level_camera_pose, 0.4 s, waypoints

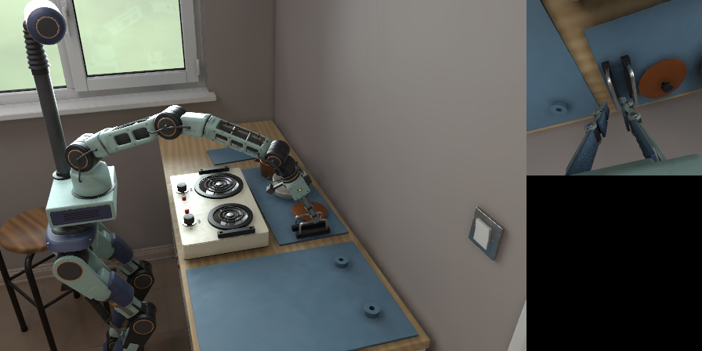R 168 909 1343, 45 88 12, -26 0 97, 26. Base. Camera 1009, 0 49 87, 100 0 0
R542727586545588512474500597026 B500500500

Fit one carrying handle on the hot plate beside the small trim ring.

R542734587545588513472500596026
